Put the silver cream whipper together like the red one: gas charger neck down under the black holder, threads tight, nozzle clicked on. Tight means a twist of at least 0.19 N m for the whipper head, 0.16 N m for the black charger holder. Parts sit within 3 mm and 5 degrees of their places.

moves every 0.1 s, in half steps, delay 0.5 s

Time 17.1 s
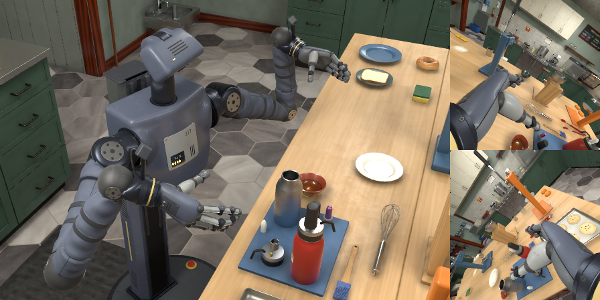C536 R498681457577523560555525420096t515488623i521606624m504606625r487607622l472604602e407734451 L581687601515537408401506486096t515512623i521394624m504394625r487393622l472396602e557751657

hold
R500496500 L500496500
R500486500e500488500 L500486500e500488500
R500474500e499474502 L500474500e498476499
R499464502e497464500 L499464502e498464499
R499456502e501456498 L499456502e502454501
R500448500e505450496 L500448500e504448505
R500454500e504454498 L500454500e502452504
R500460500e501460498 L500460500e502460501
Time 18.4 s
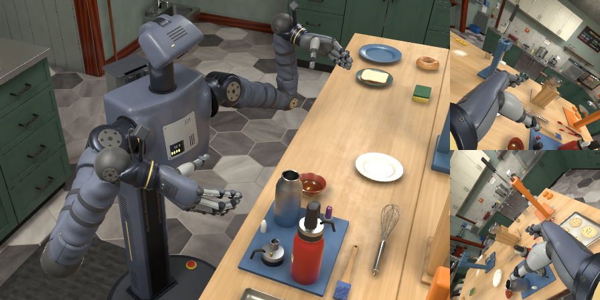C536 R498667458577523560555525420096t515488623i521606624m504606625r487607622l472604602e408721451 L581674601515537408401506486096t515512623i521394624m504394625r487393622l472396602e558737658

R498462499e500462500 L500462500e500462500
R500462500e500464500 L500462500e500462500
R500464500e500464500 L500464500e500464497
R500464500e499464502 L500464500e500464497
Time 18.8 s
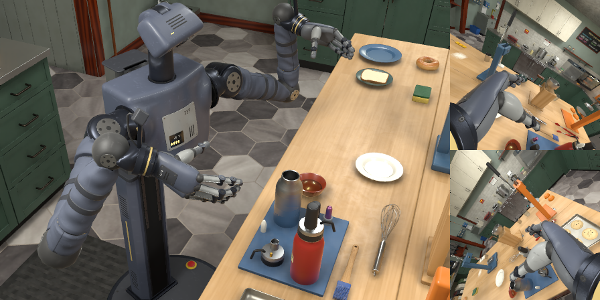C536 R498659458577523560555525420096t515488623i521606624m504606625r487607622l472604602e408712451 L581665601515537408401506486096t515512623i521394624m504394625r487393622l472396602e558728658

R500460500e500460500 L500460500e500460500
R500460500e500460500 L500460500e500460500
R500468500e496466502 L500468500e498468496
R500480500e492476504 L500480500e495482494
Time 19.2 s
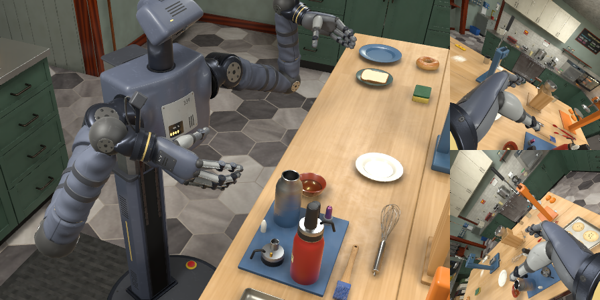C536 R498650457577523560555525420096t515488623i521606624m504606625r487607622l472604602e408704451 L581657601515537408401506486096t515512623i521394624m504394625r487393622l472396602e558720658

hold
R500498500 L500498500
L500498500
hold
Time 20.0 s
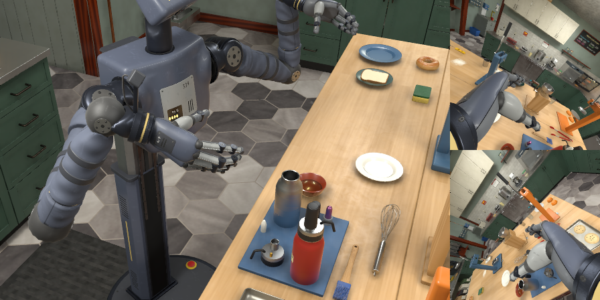C536 R498641457577523560555525420096t515488623i521606624m504606625r487607622l472604602e407694451 L581648601515537408401506486096t515512623i521394624m504394625r487393622l472396602e557711657

R493498503 L494498501 B475501456
B467502443
R487496505 B463502438
L495496504 B464502441
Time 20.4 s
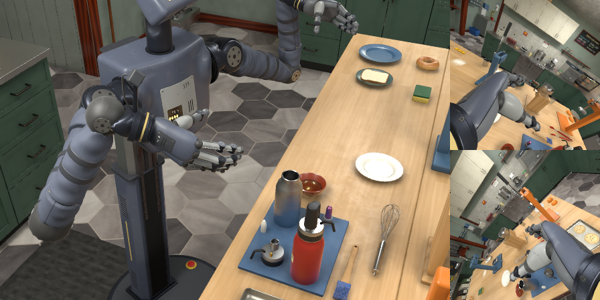C536 R496641457577523559554525420096t515488623i521606624m504606625r487607622l472604602e405694452 L581648601514537408401506487096t515512623i521394624m504394625r487393622l472396602e557711656

B470501449
B477501462
B487500479
hold
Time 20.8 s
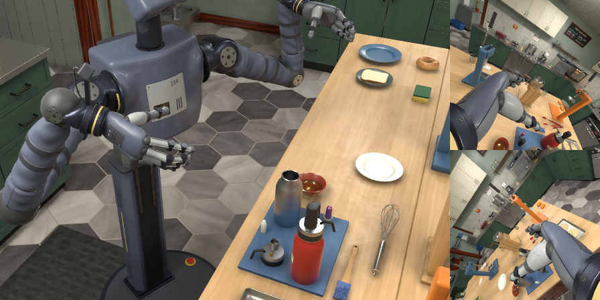C536 R465641461586523546540525412096t515488623i521606624m504606625r487607622l472604602e375694471 L573647589499537407400506504096t515512623i521394624m504394625r487393622l472396602e559711648

R500500507 L498502510
hold
hold
R494500501
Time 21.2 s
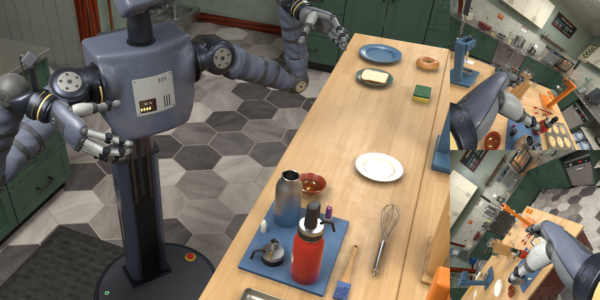C536 R444641467591523535529525408096t515488623i521606624m504606625r487607622l472604602e353694489 L566647580488537408401506516096t515512623i521394624m504394625r487393622l472396602e559711641

hold
hold
hold
hold
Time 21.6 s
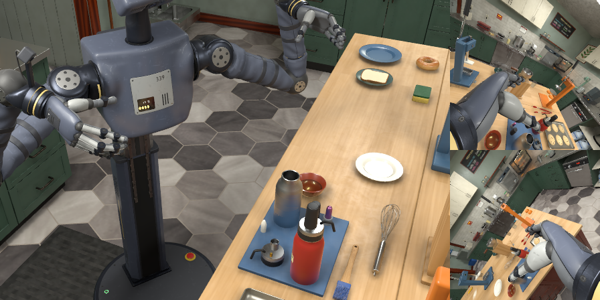C536 R446641467591524535529526408096t515488623i521606624m504606625r487607622l472604602e354694489 L567648581488537408401506515096t515512623i521394624m504394625r487393622l472396602e559711641

hold
R495502504 L495502504
Li501500500r500508501l500501501
Li502500500m501500500r500538496l502520507
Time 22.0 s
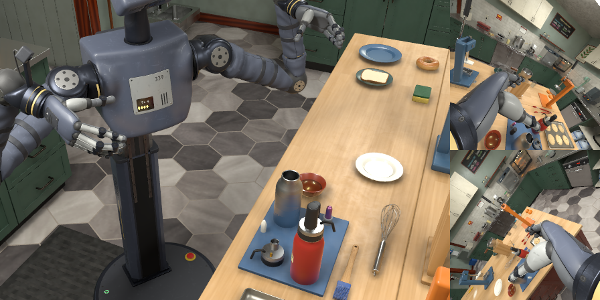C536 R444641468591523535529525408096t515488623i521606624m504606625r487607622l472604602e354694489 L566647582488537408401506515096t515512623i521394624m504394625r487393622l472396602e559711641

Lm502500500r502563471l505552498
L499500502i502500500r502554450l507563471
Lr502527451l505542452
Lr501505472
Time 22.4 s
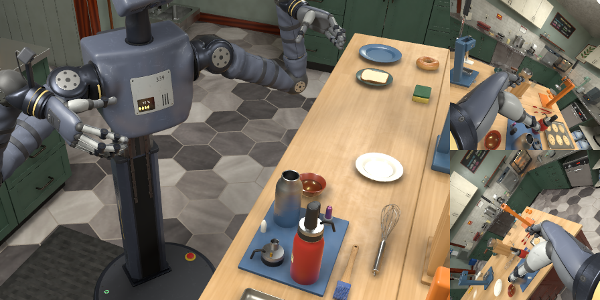C536 R445641468591523535529525408096t515488623i521606624m504606625r487607622l472604602e354694489 L566648581488537408401506515096t515512623i521394624m504394625r487393622l472396602e559711641

Ll500500482
hold
R499504502506502502500t500504501i500498501m500499500r500497500l500498501 L496504495500502503500t500492501i500508501m500508500r500500499l501500498
R499510502517506504500t500517504i500491503m500495501 L495510482503504507500t500488501m500512500r500500499e492498521
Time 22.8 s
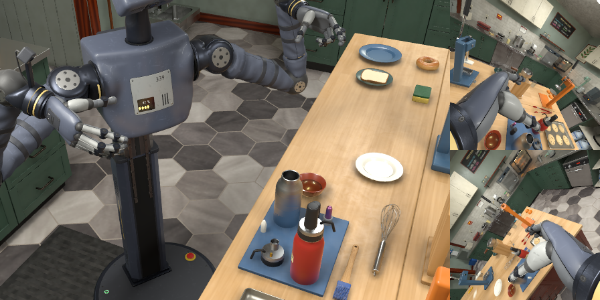C536 R445641468591523535529525408096t515488623i521606624m504606625r487607622l472604602e354694489 L566648581488537408401506515096t515512623i523395624m506394625r489459584l478457590e559711641

R500518503532510510500t500506502i500497501m500498500 L491522464504506512500t500492501i500507501e489498529
R502526504552514517500t500498499i500501500m500498500 L488538445506510519500t500495500i500504500
R503534502568516521500t500492498i500503499 L486552426509514526500t500489501i500506501m500504500r500500499l500499499
R506540502578518525500 L485560414511516530500t500499500i500502500m501500500r500499500
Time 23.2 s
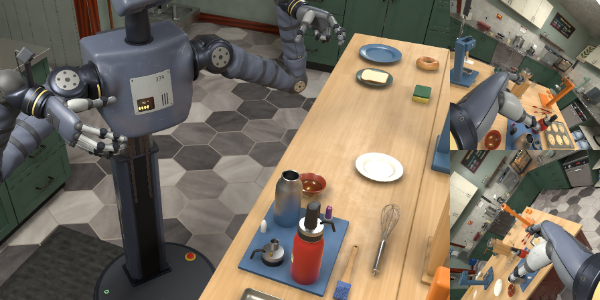C536 R445641468591523535529527408096t515489623i521605624m504606625r487606622l472604603e354694489 L566648581487537408401505516096t515511623i524397625m506395625r490460567l478462561e559711641

R508542503582520526500 L483566410513516531500r500499500
R508542503584518527500e533474481 L481570409515514530500m500499500r500500501e513472502
R507542505585516528500e525470486 L480572410517512532500e520458499
R505542503585518528500e524476487 L478570409517512532500
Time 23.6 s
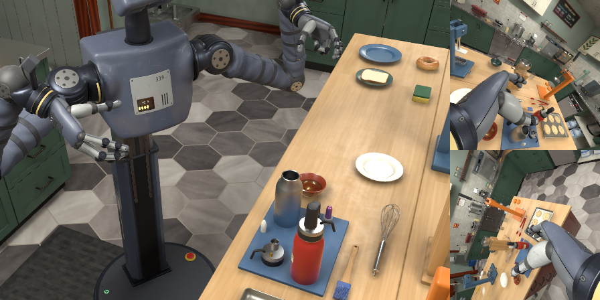C536 R446646468592521534515562423095t515492624i521602625m504603626r488604622l472602603e355689487 L564655569475539411403490523079t515499625i524406626m506406625r490460566l479461560e557711645

R505538503575516526500e532490486 L480564420516510526500
R505530503559510520500e531498487 L484554442515506520500
R505524503548508515500e521492491 L488546458513504516500r500500499e525428496
R504522505544508514500e521494491 L492542463512502514500e525458468
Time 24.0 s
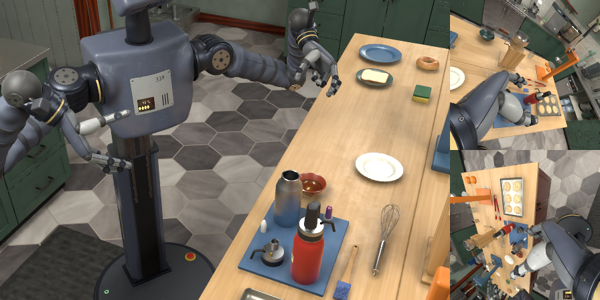C536 R449655468592518534490597476096t515491624i521601626m504603626r487604622l472602603e359683484 L559671548456540420412465531080t515500624i524406626m506406625r490460566l479460559e559708645

R504528505552508517500 L490548449516502516500e527500424
R508534506565510522500 L485558431521504519500e524536380
R510542502576512527500 L480568417527506521500
R512546501582512529500 L473580410534504521500
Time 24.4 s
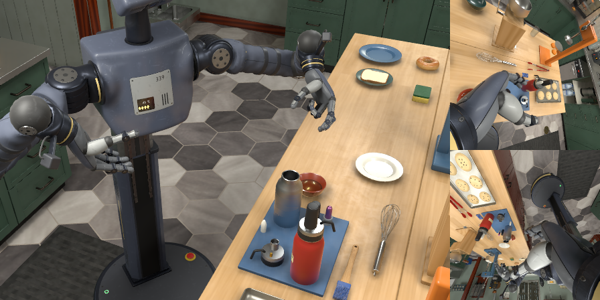C536 R450662468593516534475594522096t515491624i521601626m504603626r487604622l472602603e361681483 L556682534445540427421448531080t515501624i524406626m506406625r490460567l479460559e563698646

R512546504584510530500 L467580411539502520500e495532347
R510544507584510530500 L465578417543498516500e486514350
R510544510586512531500 L466578423547494509500e474504352
R512546511585512533500 L467578428553490505500
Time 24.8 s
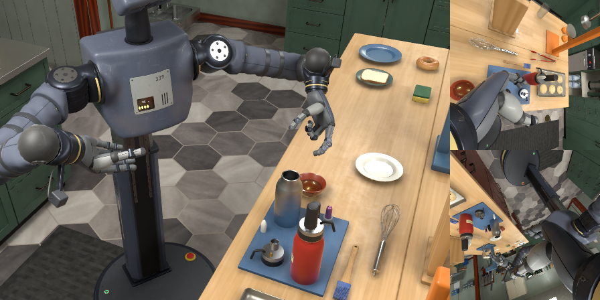C536 R452669469593515534465564568096t515490624i521601626m504603626r487604622l472602603e364684482 L553695518436542436431431523080t515501624i524406626m506406625r490460566l479460559e568699626

R514546508585510533500 L466574437556484498500e460474359
R514546508586510534500 L465568449557480489500e461448372
R513546509585510535500 L468558463555476480500e457434384
R515546510583510534500 L471550479554472472500e447436394
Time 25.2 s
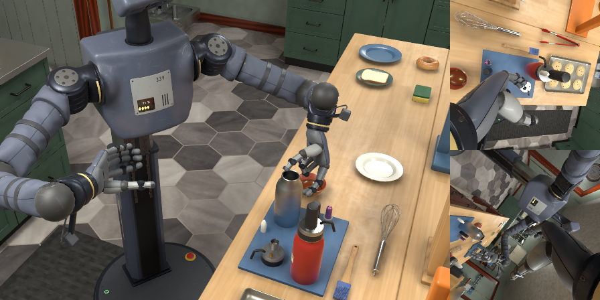C536 R456679470592514536464499593096t515490624i521601626m504603626r487604622l472602603e366693483 L546713499430553451441420497080t515501624i524406626m506406625r490460566l479460559e565703597

R516546512585510535500 L473544493549468466500e440442401
R518548513584510537500 L475540504542468461500e436448413
R521548512583510539500 L478540514536468459500e435456425
R522548513583510539500 L481542521530470457500e434468434
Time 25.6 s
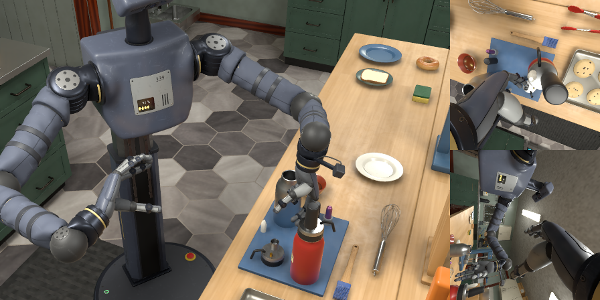C536 R460689471591515538481433572096t515490624i521601626m504603626r487604622l472602603e363702487 L539729487441575470439434456080t515501624i524406626m506406625r490460566l479460559e558694571

R524548514582510540500 L484544523524472458500e433486443
R526550516583510542500 L487546522517478465500e439506452
R529552518582510543500 L491544520512486476500
R533552519579510544500 L494536515506492487500
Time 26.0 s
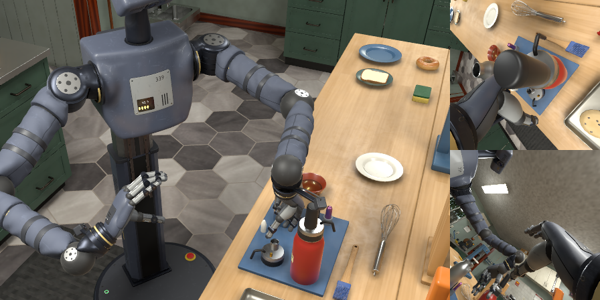C536 R464698472590515541505403524096t515490624i521601626m504603626r487604622l472602603e358707492 L536738487467593486439468427080t515501624i524406626m506406625r490460566l479460559e549685558

R538552522577510544500 L498524510
R543554526575508546500 L497512508
R553556530570508542500 L498504506500500500500
R562554537558506536500
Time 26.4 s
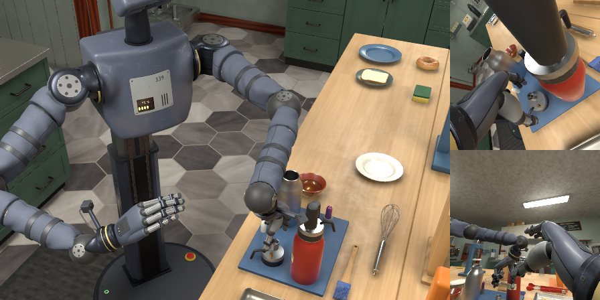C536 R470711475588515545538420453096t515490624i521601626m504603626r487604622l472602603e349709498 L534749491498600499451498413080t515501624i524406626m506406625r490460566l479460559e538682547

R563548539539504528500
R552536534520504517500
R536522528508502506500
R522512521502500501500
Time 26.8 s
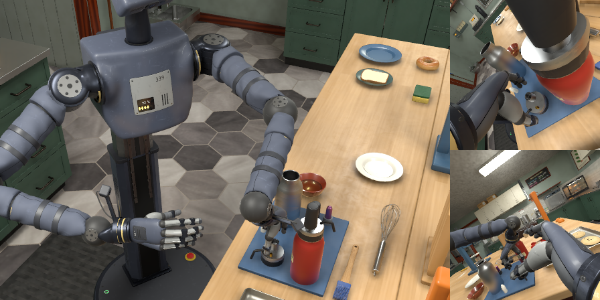C536 R480722480585516549552475418096t515490624i521601626m504603626r487604622l472602603e350709498 L534752492500600500452500412080t515501624i524406626m506406625r490460566l479460559e537684547

R509506511
R503504507 L497500505
hold
hold
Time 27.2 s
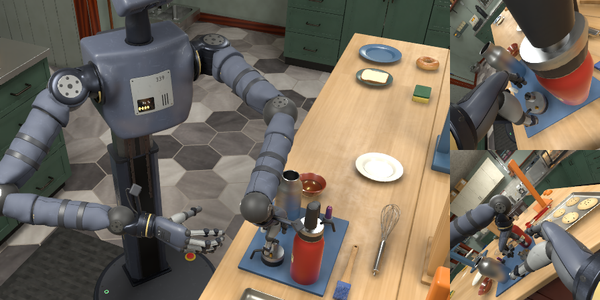C536 R492730487584517551552500414096t515490624i521601626m504603626r487604622l472602603e359718498 L534752492500600500452500412080t515501624i524406626m506406625r490460566l479460559e536684547

hold
hold
hold
R497502508 L495500507
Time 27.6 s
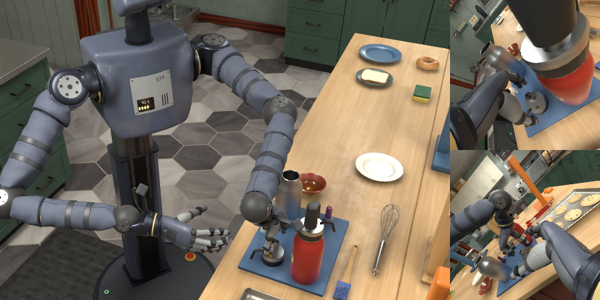C536 R494731488584517551552500414096t515490624i521601626m504603626r487604622l472602603e360720498 L534752492500600500452500412080t515501624i524406626m506406625r490460566l479460559e537684547

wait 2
R498500506 L498510506
L498522506
L498536506
L497546505t500496500i500503500m500504500
L497546505t500495500i500504500m500505500
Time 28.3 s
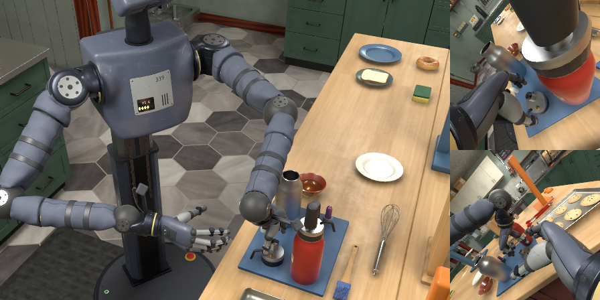C536 R494731489584517551552500414096t515490624i521601626m504603626r487604622l472602603e360720499 L534752492500600500452500412080t515501624i524406626m506406625r490460566l479460559e537684547

L497540505t500495500m500505500
L498530506t500495500i500504500m500505500
L498518506t500495500i500504500m500505500
L498508506t500495500i500504500m500505500
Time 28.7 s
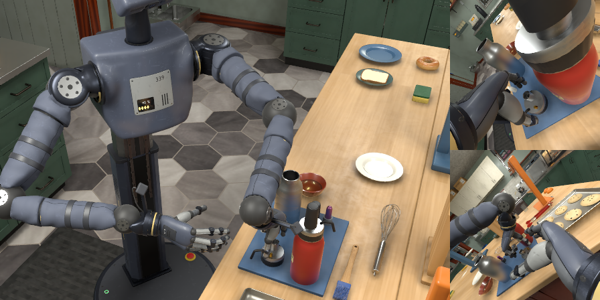C536 R494731489584517551552500414096t515490624i521601626m504603626r487604622l472602603e360720499 L534756493500600500452500412080t515501624i524406626m506406625r490460566l479460559e536686547

Lt500496500i500504500m500505500
Lt500496500i500504500m500505500
Lt500501500i500504500m500505500
Lt500501500i500504500m501500500
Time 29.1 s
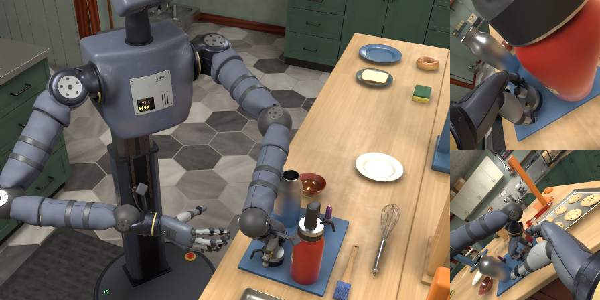C536 R494731489584517551552500414096t515490624i521601626m504603626r487604622l472602603e360720499 L534765493500600500452500412068t515495624i524411626m506412625r490460566l479460559e533692546

Li500504500m500499500
Lt500499500i500500499m500501500
Lt501485499i499505499m500508498r500500499l500500499
R501502506 L498498503t502471496i499512499m500514497r500500497l500500497
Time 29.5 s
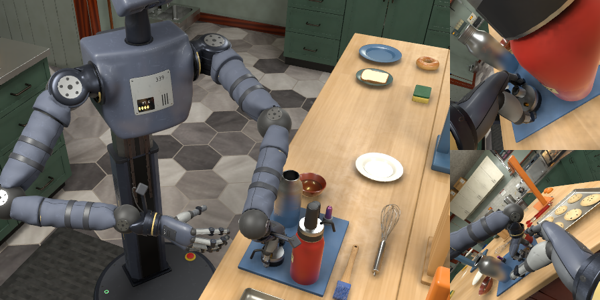C536 R494731489584517551552500414096t515490624i521601626m504603626r487604622l472602603e360720499 L534766493500600500452500412060t515491624i524416626m506418626r490460566l479460559e533692546

R510504514 L499488504t502462492i498518498m500518495
R523510526 L498472506500502500500r500500497
R544518546 L500446507500508500500t502463492i498520497m499520495r500500497l501499498e502468497
R561524560 L505420511498514499500l501499498e516452502
